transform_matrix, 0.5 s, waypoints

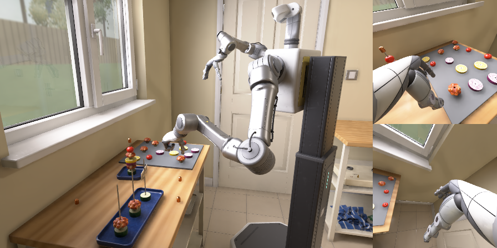R 559 -59 429, 0 0 -100, 100 0 0, 104, tips 9 -10 133, 25 112 135, 7 113 135, -11 113 131. L 422 410 101, 14 -40 -91, -94 -33 0, 43, tips 12 -10 134, 17 -92 136, 7 -47 80, -11 -44 71. Base. Camera -397 1192 536, 67 -70 -26, -73 -69 -1
right matrix: 0.000 1.000 -0.002 0.559 1.000 0.000 -0.003 -0.059 -0.003 -0.002 -1.000 0.429; gripper: 0.104; thumb: 0.009 -0.010 0.133; index: 0.025 0.112 0.135; middle: 0.007 0.113 0.135; ring: -0.011 0.113 0.131
left matrix: 0.304 -0.943 0.138 0.422 -0.855 -0.334 -0.396 0.410 0.419 0.003 -0.908 0.101; gripper: 0.043; thumb: 0.012 -0.010 0.134; index: 0.017 -0.092 0.136; middle: 0.007 -0.047 0.080; ring: -0.011 -0.044 0.071
base: 0.000 0.000 0.000

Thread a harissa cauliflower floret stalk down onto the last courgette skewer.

right matrix: 0.000 1.000 -0.001 0.559 1.000 0.000 -0.002 -0.058 -0.002 -0.001 -1.000 0.430
left matrix: 0.204 -0.974 0.099 0.439 -0.882 -0.227 -0.412 0.373 0.424 -0.004 -0.906 0.084; index: 0.016 -0.092 0.136; ring: -0.011 -0.044 0.070
